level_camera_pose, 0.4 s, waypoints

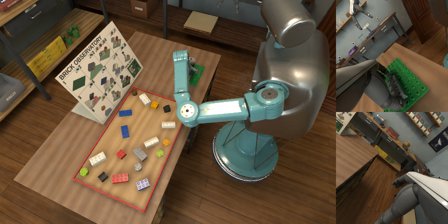R 358 685 1181, 0 100 0, -83 0 55, 96, tips 15 -12 123, 21 106 124, 4 106 125. L 126 862 827, 1 100 -1, -41 0 -91, 42, tips 16 -7 124, 15 -82 125, 6 -45 63. Base. Camera 888, 1 83 55, 100 -1 0
R590671545500600500417500555096t500500500i500500500m500500500 L532716457501600499459500409042t500500500i500500500m500500500 B500500500

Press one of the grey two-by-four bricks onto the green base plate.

L532714457501600499458499409048t500506500i501495500m500500502
